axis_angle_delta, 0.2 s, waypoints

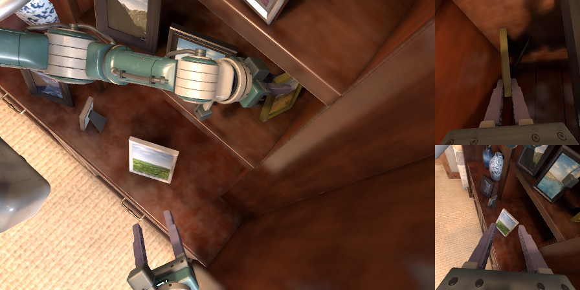R 350 -45 450, -12 75 -64, 93 32 20, 45. L 600 195 488, 79 24 -56, -41 89 -19, 14. Camera 352 -85 1048, 19 28 -94, 98 -9 17

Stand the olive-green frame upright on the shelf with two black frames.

right position: 0.0 0.0 0.0
left position: 0.0 0.0 -0.1; rotation: 0.33 -0.94 0.04 0.1; gripper: 3.7
